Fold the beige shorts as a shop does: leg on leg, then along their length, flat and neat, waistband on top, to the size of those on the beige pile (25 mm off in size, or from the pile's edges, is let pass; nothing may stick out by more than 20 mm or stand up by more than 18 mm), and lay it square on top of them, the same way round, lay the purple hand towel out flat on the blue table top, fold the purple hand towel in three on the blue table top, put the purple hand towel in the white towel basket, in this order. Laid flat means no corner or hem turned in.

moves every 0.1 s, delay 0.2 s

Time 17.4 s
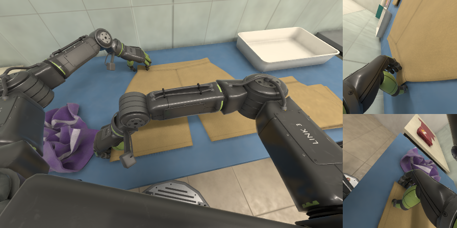C555 R452611288503600501401503486047t515516624i521578625m504577625r488578622l473579609e549562305 L459610397501593536401506484047t514485624i521422625m504423625r488422622l473421609e402565311 E510555

Ri500495500m500496500r500495500 Li500505500m500504500r500505500l500505500
Rt500504500m500496500r500495500l500495500 Lt501496500i500505500m500504500r500505500l500505500
Rt500505500i500496500m500496500r500495500l500495500 Lt501496500i500506500m500504501r500505500l500505500
Rt500505500i500496500m500496500r500495500l500495500 Lt501496500i500506500m500504501r500505500l500505500
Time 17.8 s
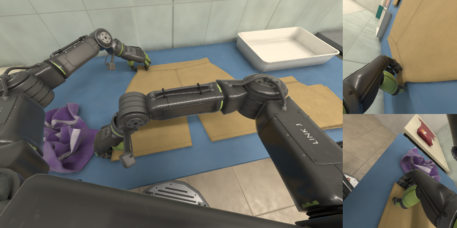C555 R452611288503600501401503486038t515520625i521574625m504572625r488571622l473573609e549562305 L459610397501593536401507485039t514481624i521426626m504428625r488429622l472427609e402565311 E510555

Rt500506499i500495500m500496500r500495500l500495500 Lt501495500i500507500m500505500r500505500l500505500
Rt500506499m500496500r500495500l500495500 Lt501495500i500507500m500506500r500505500l500505500
Rt500506500i500495500m500495500r500495500l500495500 Lt500495500i500508499m500506500r500505500l500505500
Ri500495500m500495500r500495500l500495500 Lt500495500i501509499m500505500r500505500l500505500
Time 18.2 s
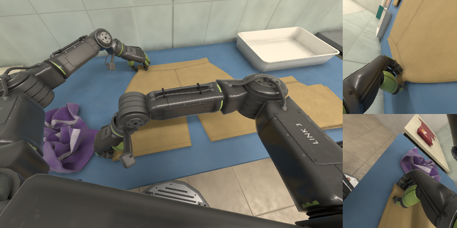C555 R452611288503600501401503486031t515523624i521570625m504568625r488565622l472567609e549562305 L459610397501593536401507485030t515477624i520430626m504433625r488435622l472433609e402565311 E510555

Rt501505500i500495500m500495500r500495500l500495500 Lt500495500i501508499m500506500r500505500l500505500
Rt501507500i500495500m500495500r500494500l500495500 Lt500495500i500507500m500506500r500505500l500505500
Ri500495500m500495500r500494500l500495500 Lt500495500i500502500m500506500r500505500l500505500
Rt500507499i500495500m500495500r500494500l500495500 Lt500495500m500506500r500505500l500505500
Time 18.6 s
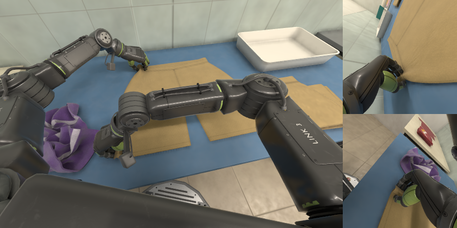C555 R452611288504600501401504486022t515527625i521565625m504563625r488559622l472561609e549562305 L459610397502593536401507485018t515471625i521436626m504440626r488441622l472440609e402565311 E510555

Rt500508499i500495500m500495500r500494500l500495500 L498502499t500494500i500500499m500506500r500505500l500505500
Rt500508499i500495500m500495500r500494499l500494500 Lt500494499m500506499r500505500l500506500
Rt501503500i500494500m500495500r500493499l500494500 Lt499493500m500507499r500506500l501506500
Ri500494500m500494500 Lt499494500m500507499r500505500
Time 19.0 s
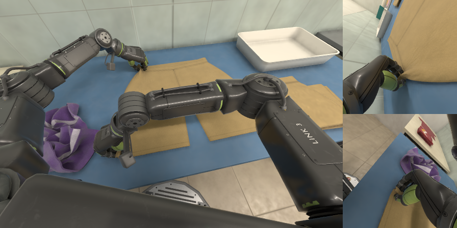C555 R452611288504600501401504486012t514531625i521559626m504557626r487553622l472555609e549561305 L459610397501593536401507485010t516466625i521437626m504446627r488447622l472446609e402565311 E510555

Rt501501499i500494499m500494499l501497500 Lt499494500
Ri500493499m500493499 Lt500491499m500502498
Ri500494499m500494499 Lt500493499i500501500m500504498r500498500l500497500
Ri500494499 Lt501479492i500508497m501509495l500498500
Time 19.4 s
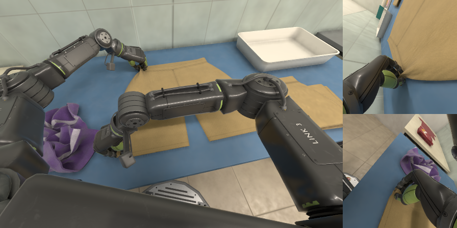C555 R452611288504600501401504486006t514531625i521553626m504552626r487547622l472549610e549561305 L459610397501593536401507485005t516463626i521437625m504449627r488453622l473451609e402565311 E510555

Rt502519495i499491496m501495497 Lt503466483i499517494m502514493
Rt504534487i498484493m501492495 Lt505458474i499521491m502517491
Rt506544478i498479489m501488493 Lt504461476
Rm501487492
